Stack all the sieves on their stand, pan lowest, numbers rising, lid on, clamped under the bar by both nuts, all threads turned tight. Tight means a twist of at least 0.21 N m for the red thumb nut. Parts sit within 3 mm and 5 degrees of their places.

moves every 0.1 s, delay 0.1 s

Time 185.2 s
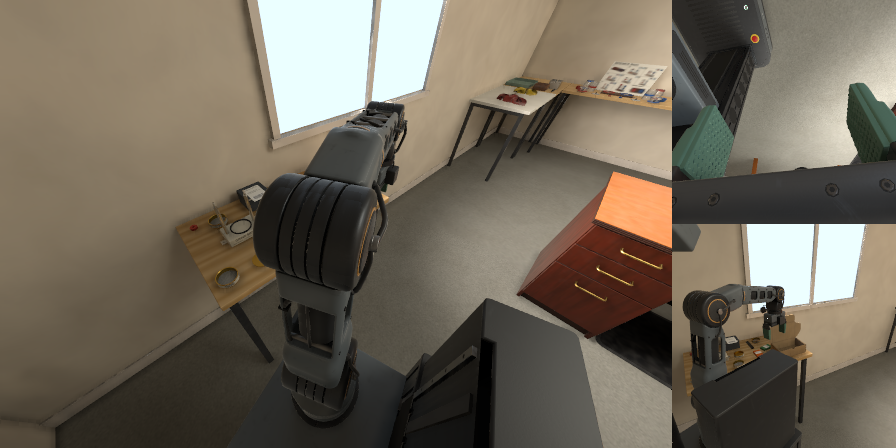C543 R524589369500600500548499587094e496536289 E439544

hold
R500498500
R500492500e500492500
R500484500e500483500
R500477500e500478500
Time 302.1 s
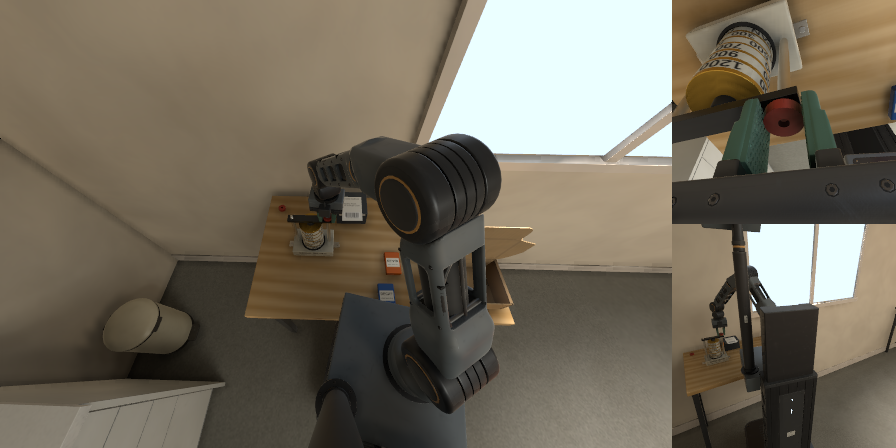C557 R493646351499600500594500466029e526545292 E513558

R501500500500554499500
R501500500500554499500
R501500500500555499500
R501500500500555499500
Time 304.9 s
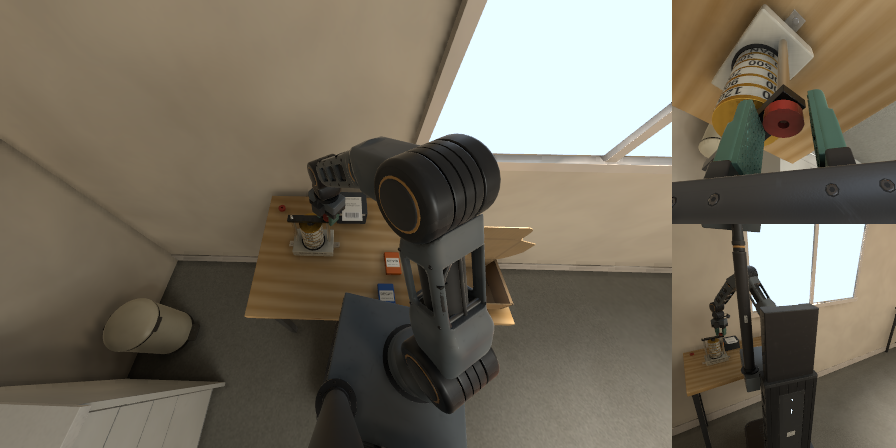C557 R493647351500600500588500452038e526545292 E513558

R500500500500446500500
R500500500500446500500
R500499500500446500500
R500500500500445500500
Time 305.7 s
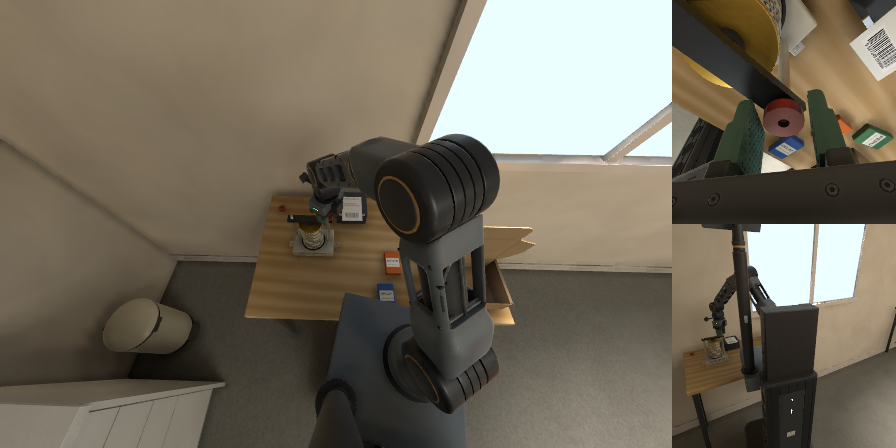C557 R493647351500600500532500595038e525545292 E513558

R501500500500446501500
R501500500500446500500
R500500500500445500500
R500500500500445500500
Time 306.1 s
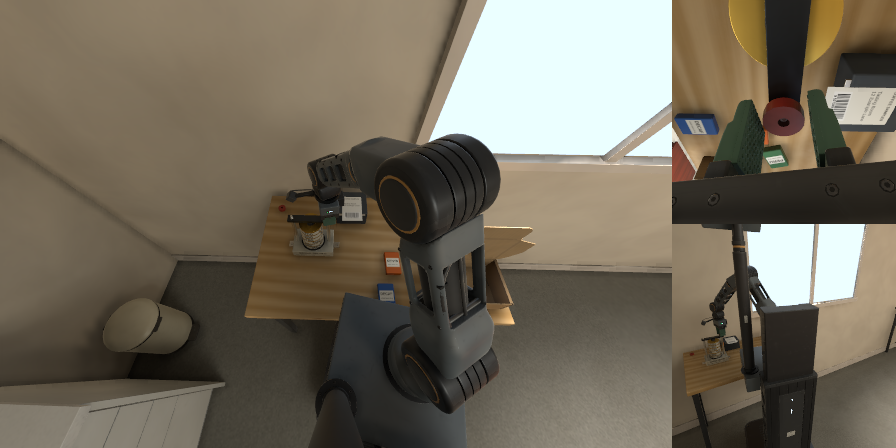C557 R493647351500600500462500592038e526545292 E513558

R500500500500447500500
R500500500500455500500
R500500500500466501500
R500499500500481501500
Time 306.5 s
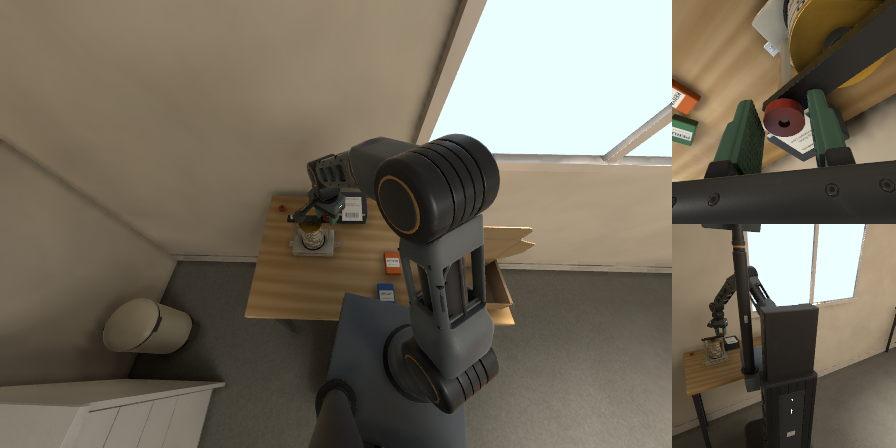C557 R493647351500600500411500546038e526545292 E513558

R500499500500493500500
R500500500
R500500500500500500476
hold
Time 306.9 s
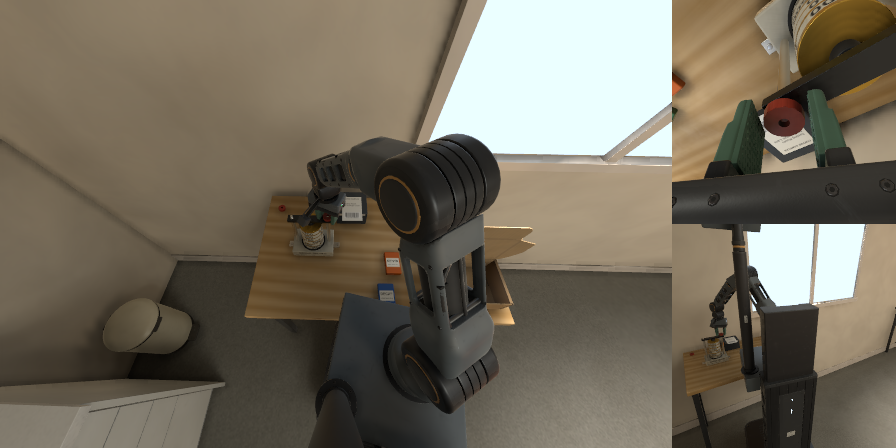C557 R493647351500600500410500543038e526545292 E513558

hold
hold
hold
hold
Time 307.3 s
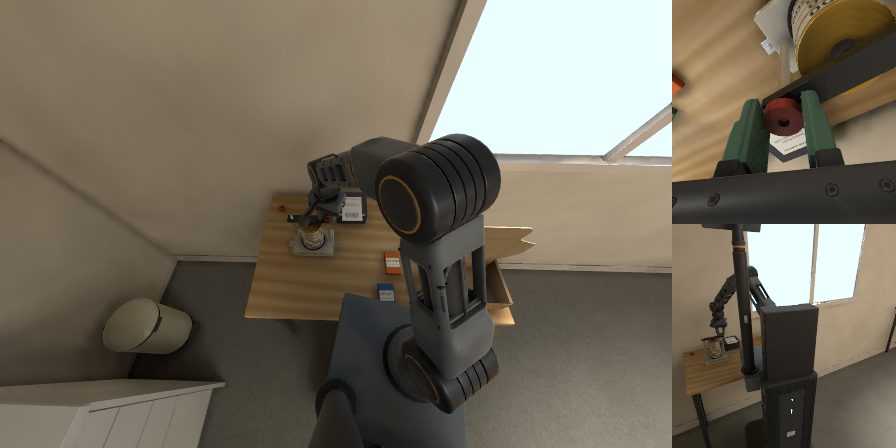C557 R493647351500600500410500543029e526545292 E513558

hold
hold
R501500500500521500500
R501500500500542500500
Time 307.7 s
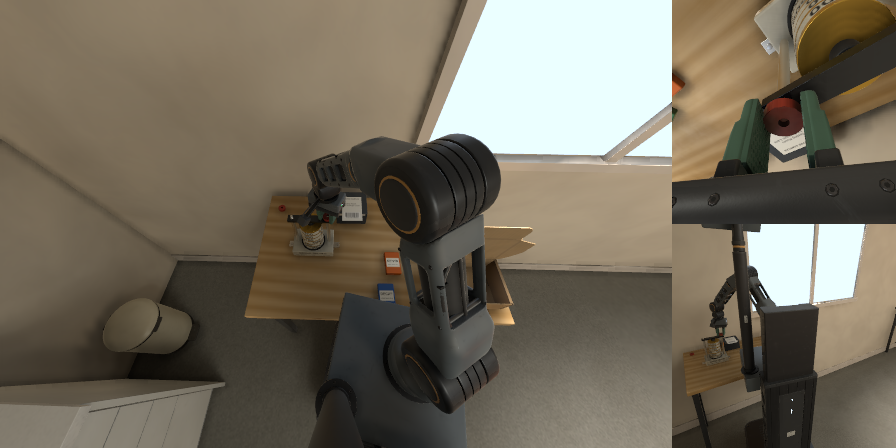C557 R493647351500600500416500554028e526545292 E513558

R501500500500549499500
R500500500500549499500
R500500500500549499500
R500500500500549499500
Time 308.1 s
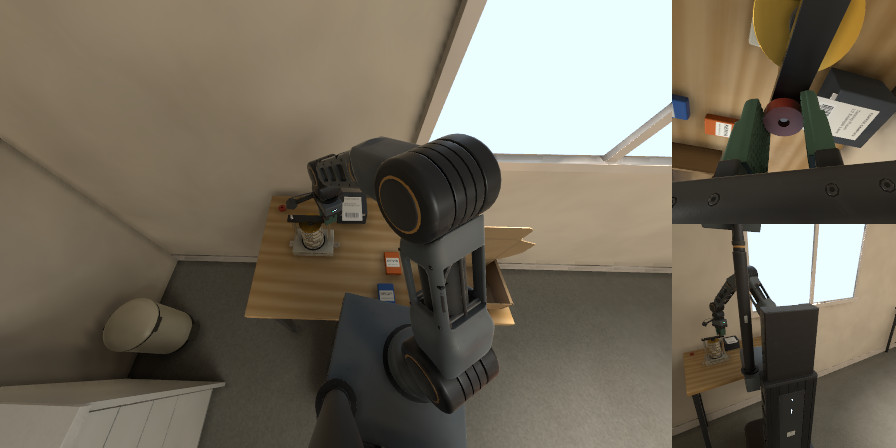C557 R493647351500600500474500597028e525545292 E513558

R500500500500549500500
R500500500500549500500
R500500500500549500500
R500500500500549500500
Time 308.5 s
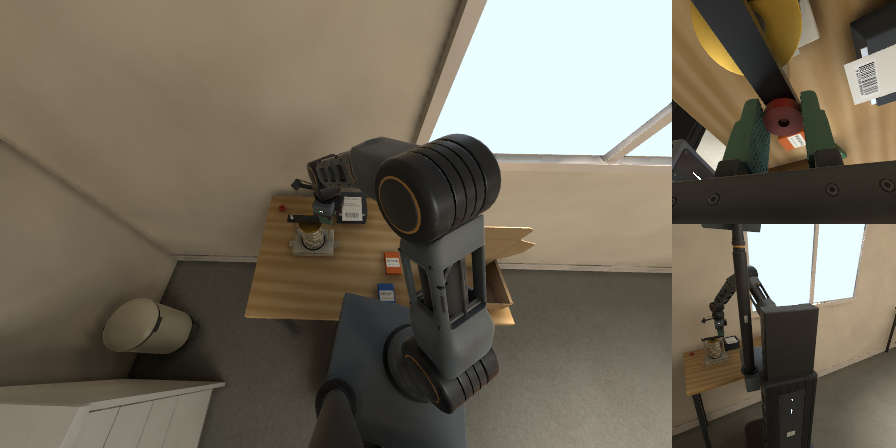C557 R493647351500600500554500584028e526545292 E513558

R500500500500549500500
R500500500500549500500
R500500500500550500500
R500500500500550500500
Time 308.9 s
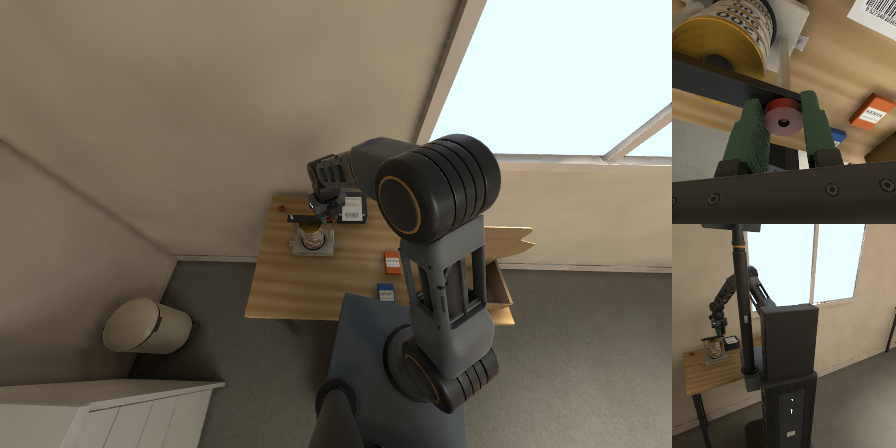C557 R493647351500600500594500534028e526545292 E513558

R501501500500549500500
R501501500500549500500
R501501500500549500500
R501501500500548499500
